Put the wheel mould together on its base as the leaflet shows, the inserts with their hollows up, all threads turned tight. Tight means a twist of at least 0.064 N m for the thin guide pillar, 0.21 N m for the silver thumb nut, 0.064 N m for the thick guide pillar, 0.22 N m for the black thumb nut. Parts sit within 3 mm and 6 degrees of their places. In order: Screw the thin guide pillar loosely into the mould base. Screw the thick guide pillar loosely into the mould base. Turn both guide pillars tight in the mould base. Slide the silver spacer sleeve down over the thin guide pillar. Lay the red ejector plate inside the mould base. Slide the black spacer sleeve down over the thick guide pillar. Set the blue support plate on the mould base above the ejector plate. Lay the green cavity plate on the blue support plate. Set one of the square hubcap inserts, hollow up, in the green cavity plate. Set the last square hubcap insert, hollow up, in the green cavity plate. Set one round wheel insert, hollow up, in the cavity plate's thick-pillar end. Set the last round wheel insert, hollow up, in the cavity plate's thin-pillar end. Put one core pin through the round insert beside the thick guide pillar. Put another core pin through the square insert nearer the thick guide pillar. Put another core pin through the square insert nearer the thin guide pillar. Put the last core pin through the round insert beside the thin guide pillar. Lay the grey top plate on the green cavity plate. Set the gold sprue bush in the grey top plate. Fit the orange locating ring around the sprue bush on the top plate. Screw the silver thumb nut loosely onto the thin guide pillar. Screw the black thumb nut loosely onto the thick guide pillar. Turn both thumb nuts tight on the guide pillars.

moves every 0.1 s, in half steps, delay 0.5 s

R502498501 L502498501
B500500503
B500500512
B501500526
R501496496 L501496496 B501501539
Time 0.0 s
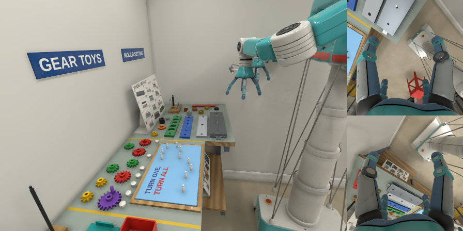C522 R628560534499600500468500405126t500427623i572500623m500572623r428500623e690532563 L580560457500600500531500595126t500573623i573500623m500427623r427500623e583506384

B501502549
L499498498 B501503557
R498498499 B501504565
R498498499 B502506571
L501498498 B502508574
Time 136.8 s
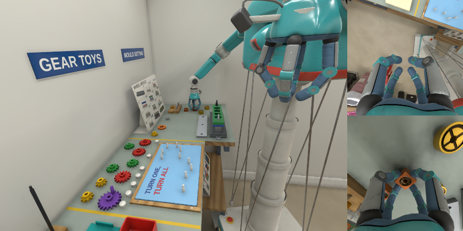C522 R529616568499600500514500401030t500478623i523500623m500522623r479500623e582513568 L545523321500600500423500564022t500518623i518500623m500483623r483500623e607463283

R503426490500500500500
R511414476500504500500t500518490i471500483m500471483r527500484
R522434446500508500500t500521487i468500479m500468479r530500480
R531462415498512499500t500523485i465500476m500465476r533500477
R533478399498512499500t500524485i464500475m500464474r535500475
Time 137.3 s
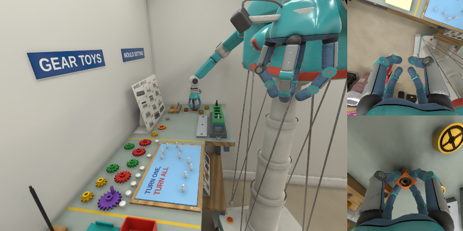C522 R529613568499600500514500401028t500479622i522500623m500521623r480500622e583509570 L545523321500600500423500564022t500518623i518500623m500483623r483500623e607463283

R533480399500512500500
R535480400500512500500
R536480398500512500500
R536480398500512500500
R536482398498512499500
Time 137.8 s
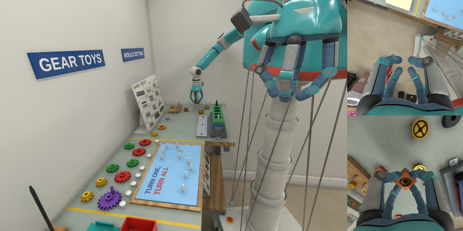C522 R533598557499600500509500400027t500480622i521500622m500521623r480500622e587498574 L545523321500600500423500564022t500518623i518500623m500483623r483500623e607464283

R533482399498512499500
R533480399500512500500
R535480400500512500500
R535480400500512500500
R531482407500510500500
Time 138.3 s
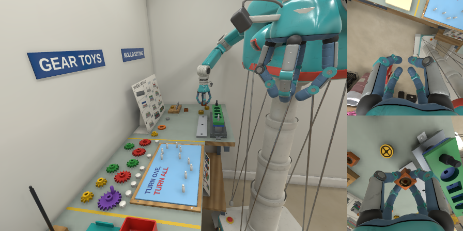C522 R543593527499600500497500400027t500480622i521500622m500520623r481500622e587505572 L545523321500600500423500564022t500518623i518500623m500483623r483500623e607464283

R528486418498508499500
R520496445498506499500
R513506470501504498500
R505512489
R501512498500500500500
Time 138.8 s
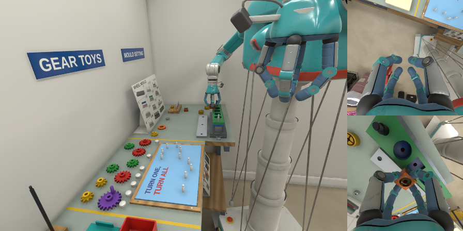C522 R553589499499600500486500401027t500480622i521500622m500520623r481500622e583522562 L545523321500600500423500564022t500518623i518500623m500483623r483500623e607463283

R499508502
R502506501
hold
hold
hold
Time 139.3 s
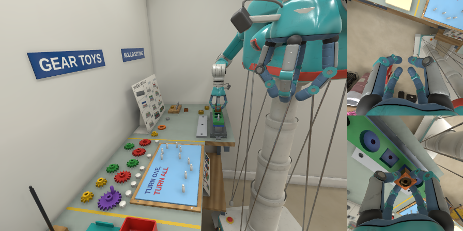C522 R556590489500600500482500402027t500480622i521500622m500520623r481500622e582529557 L545523321500600500423500564022t500518623i518500623m500483623r483500623e607463283

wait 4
R499504502498502499500
R499510502i464501475m501464474r534501476
R499512502498502499500
R500512500498500499500
R500512500
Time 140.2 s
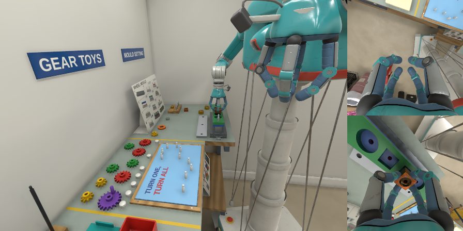C522 R556592489500600500482500402027t500480622i521500622m500520623r481500622e582529557 L545523321500600500423500564022t500518623i518500623m500483623r483500623e607463283

R502512501
R502506501
hold
R500498500
hold
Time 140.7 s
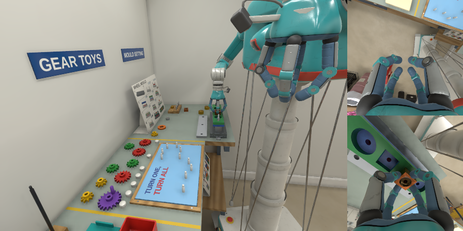C522 R556595489500600498481498402027t500480622i521500622m500520623r480500622e583530557 L545523321500600500423500564022t500518623i518500623m500483623r483500623e607463283

hold
R500498500500502500500t500513493i480501490m501479489r519501490
Rt500499500i499500500m500499500r501500500
Rt500499500i501500500m500501500r499500500
R502496501500498500500t500498500i502500500m500502500r498500500
R502478501t500498500i503500500m500503500r497500500
R496460507t500498500
